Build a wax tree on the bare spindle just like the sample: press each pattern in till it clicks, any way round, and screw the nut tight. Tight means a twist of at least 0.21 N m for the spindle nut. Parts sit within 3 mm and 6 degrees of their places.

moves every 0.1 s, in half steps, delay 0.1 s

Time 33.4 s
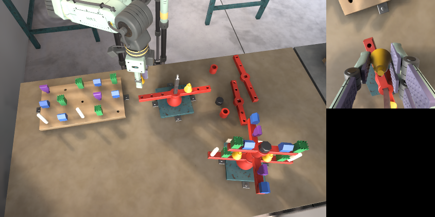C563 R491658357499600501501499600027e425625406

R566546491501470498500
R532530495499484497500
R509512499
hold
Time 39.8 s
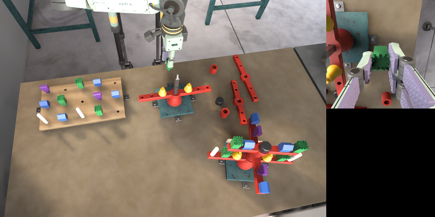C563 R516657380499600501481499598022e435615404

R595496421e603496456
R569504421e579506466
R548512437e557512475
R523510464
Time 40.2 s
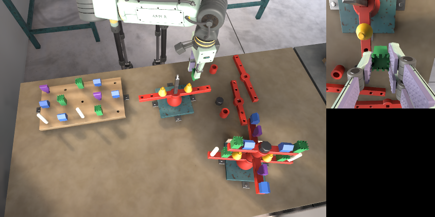C563 R535657365500600501481499598022e454616396

hold
hold
hold
hold
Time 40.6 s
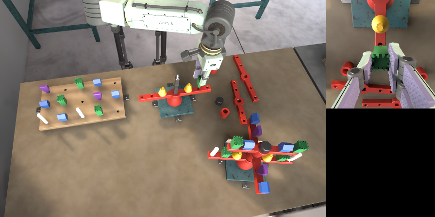C563 R536658362500600500481500598022e454616396

hold
R501512498
R501526498
R501532498501502503500
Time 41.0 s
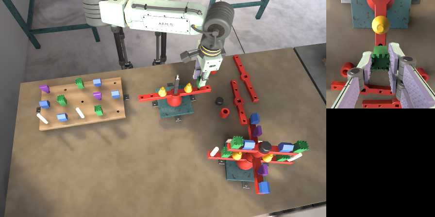C563 R536661362500600500481500598022e454618395

R503530499500502504500
R504530501498500510500
R506528502497500514500e522494498
R504522501498500510500
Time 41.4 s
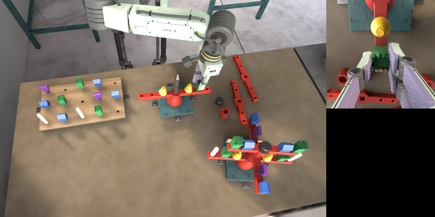C563 R537665362493600499482500598022e458618394

R499516497501500503500
R494504498503500493500
R491492496504500484500
R493490497503500486500
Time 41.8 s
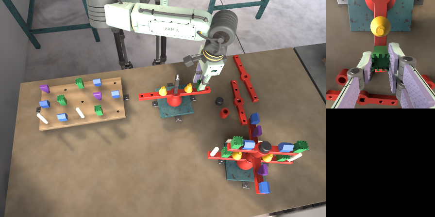C563 R537664362498600500482500598022e455618394

hold
hold
hold
R498500499500500500518
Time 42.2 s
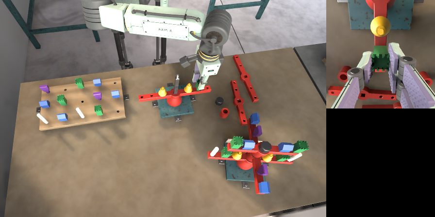C563 R536664362500600500482500598022e454619395

hold
R500500500
hold
hold
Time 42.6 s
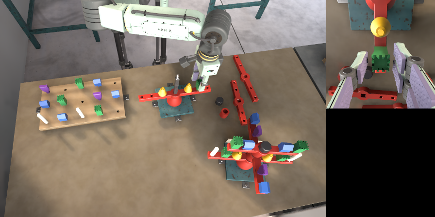C563 R536664362501600501482500598040e453619395

hold
R500486500
R500458500
R488428498e505466515
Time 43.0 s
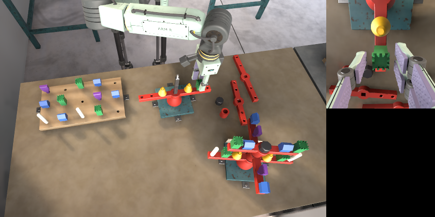C563 R536660362501600501482500598040e454618395

R466406493e495456524
R437410486e475464527
R405430479e453480527
R386466473e434496528
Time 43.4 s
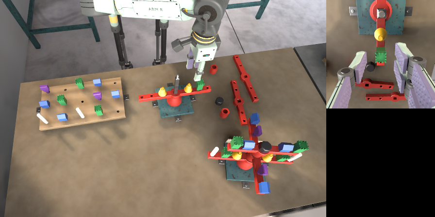C563 R524642359501600500482500598040e449611401

R377496470e423510528
R374518471e418520529
R376530472e423526528
R378536472e430530527
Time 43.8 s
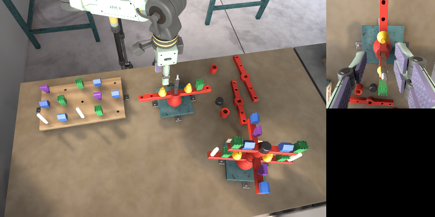C563 R497644353501600500482500598040e431614407

R378538472499500502500e433532530
R380542473e439532530
R383546474e444536530
R382552474e448536529
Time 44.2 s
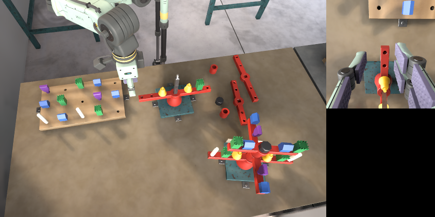C563 R471653347501600500482500598040e418622413

R384556473499498502500e456534526
R398564476e461538524
R414576480e464544521
R440576488e471544515
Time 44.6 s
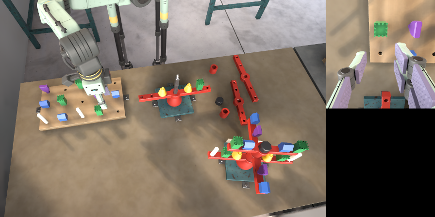C563 R449667342500600500481500598040e408631419

R474566494e482532508
R494546498
R502520501
R502504501
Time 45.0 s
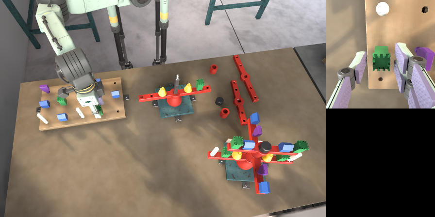C563 R445677341500600500481500598040e406636420

hold
hold
R500500500500500500460
hold
hold
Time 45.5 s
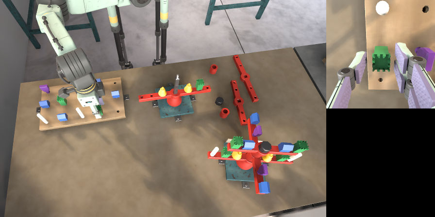C563 R445677341500600500481500598036e406636420

hold
hold
hold
hold
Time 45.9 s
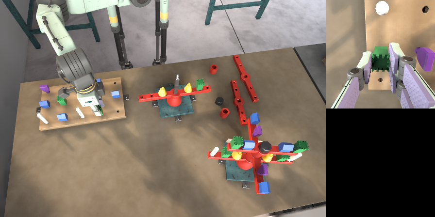C563 R445677341500600500481500598022e406636420

hold
R500488500
R502468501
R518450505
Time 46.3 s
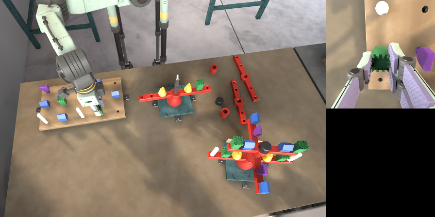C563 R445675341500600500481500598022e406635420

R545440511
R572442519e527462485
R593448525e533460481
R603460529502502501500e537466476
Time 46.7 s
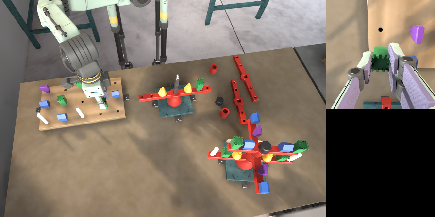C563 R457663344500600500481500598022e412627417

R609468529e539476472
R611474530e541478471
R609480529e545478472
R593492525e540486475
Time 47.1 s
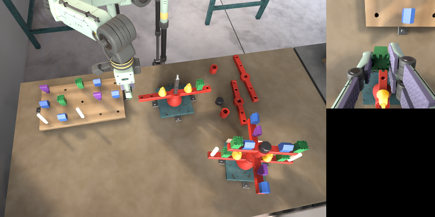C563 R480657350499600500482500598022e421622411

R568510518e527498480
R541516509
R518510505
R504504501
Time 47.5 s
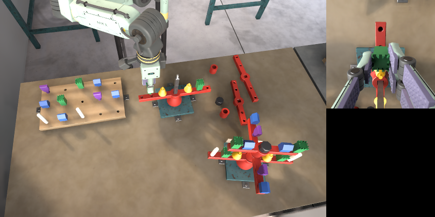C563 R493658354499600500482499598022e425621407

hold
hold
R498512499498500499500
R498524499
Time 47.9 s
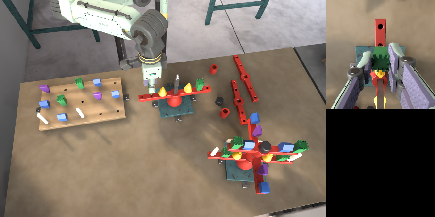C563 R493658354500600500482500598022e425622408

R498530499499500497500
R498530499500500494500
R494530498502500488500
R494528498503500486500e476526508
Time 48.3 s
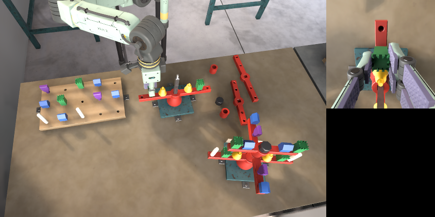C563 R493665354503600500482501598022e421627408

R496522499501500492500
R500516500
R504502500500500511500
R506490500498500516500
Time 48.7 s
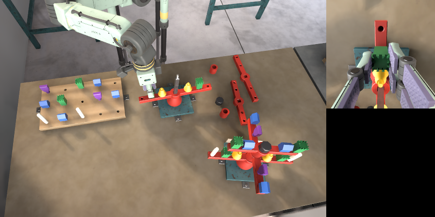C563 R492665354508600500482502598022e420627408

R506490500497500514500
hold
R500498500
hold
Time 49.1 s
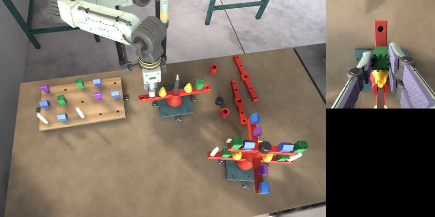C563 R493664354500600499482501598022e423625407

R500500500500500500513
hold
hold
hold
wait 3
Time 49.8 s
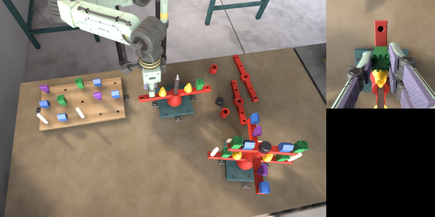C563 R493664354500600499482501598026e423625407

hold
R500496500
R500474500
R494450500
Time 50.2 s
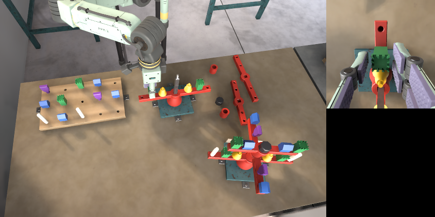C563 R493663354500600499482501598035e423624408

R469442492e499474515
R437450485e485480522
R406474477502500501500e468500528
R387498471e458512531
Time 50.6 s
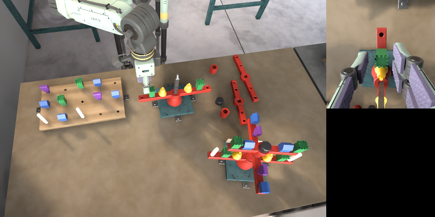C563 R484652352500600499482501598035e420621412

R379516469e456520530
R377524470e459524529
R380530471e464526527
R380534471e468526522
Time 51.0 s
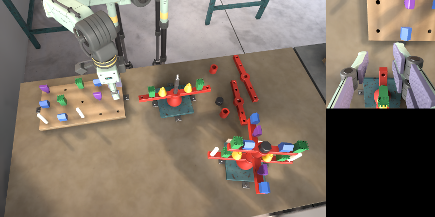C563 R458655345501600500481500598035e411626418

R382538472e472528517
R389544472e478514519
R418554479e485502518
R451560488499500502500e487510512
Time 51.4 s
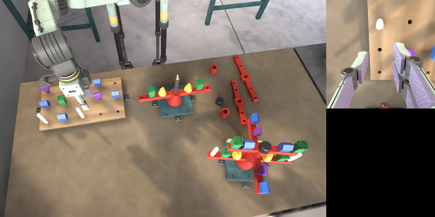C563 R434664339501600500482500598035e407629422

R479566494e486522508
R494570498
R500564500
R500554500
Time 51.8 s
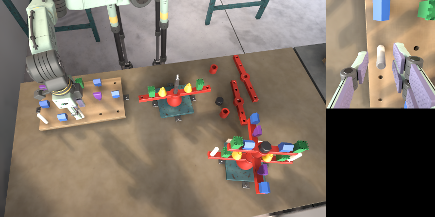C563 R429678338500600500481500598035e404635423

R500532500
hold
hold
hold
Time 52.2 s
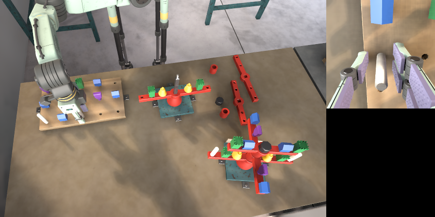C563 R429684338500600500482500598035e403638423

R500500500500500500465
hold
hold
hold
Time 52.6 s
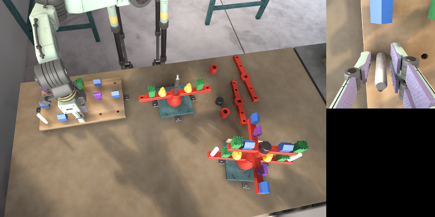C563 R429684338500600500481500598020e403638423

hold
hold
hold
hold
